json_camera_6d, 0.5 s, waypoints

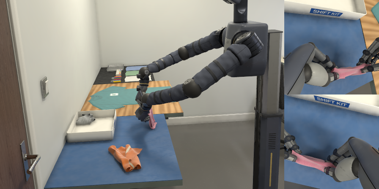R 31 79 2148, 52 82 -24, -78 57 26, 0, tips 16 36 125, 22 51 126, 3 50 126, -13 47 122, -28 49 109. L 26 113 2057, 43 19 88, 78 -57 -26, 0, tips 15 -35 126, 20 -51 126, 4 -49 127, -12 -47 121, -27 -49 109. Base. Camera 748, -6 -96 -26
{"right": {"position": [0.031, 0.079, 2.148], "rotation": [-0.351, -0.045, -0.935, -0.776, 0.573, 0.264], "gripper": 0.000, "thumb": [0.016, 0.036, 0.125], "index": [0.022, 0.051, 0.126], "middle": [0.003, 0.050, 0.126], "ring": [-0.013, 0.047, 0.122], "little": [-0.028, 0.049, 0.109]}, "left": {"position": [0.026, 0.113, 2.057], "rotation": [-0.453, -0.800, 0.394, 0.779, -0.570, -0.262], "gripper": 0.000, "thumb": [0.015, -0.035, 0.126], "index": [0.020, -0.051, 0.126], "middle": [0.004, -0.049, 0.127], "ring": [-0.012, -0.047, 0.121], "little": [-0.027, -0.049, 0.109]}, "base": [0.000, 0.000, 0.000]}

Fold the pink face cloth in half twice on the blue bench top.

{"right": {"position": [0.032, 0.079, 2.148], "rotation": [-0.373, -0.026, -0.927, -0.722, 0.635, 0.273], "gripper": 0.000, "thumb": [0.017, 0.055, 0.118], "index": [0.020, 0.040, 0.121], "middle": [0.004, 0.044, 0.123], "ring": [-0.013, 0.047, 0.122], "little": [-0.028, 0.050, 0.109]}, "left": {"position": [0.027, 0.113, 2.056], "rotation": [-0.503, -0.758, 0.416, 0.723, -0.632, -0.277], "gripper": 0.000, "thumb": [0.017, -0.058, 0.118], "index": [0.019, -0.038, 0.121], "middle": [0.005, -0.042, 0.123], "ring": [-0.012, -0.047, 0.121], "little": [-0.028, -0.050, 0.109]}, "base": [0.000, 0.000, 0.000]}
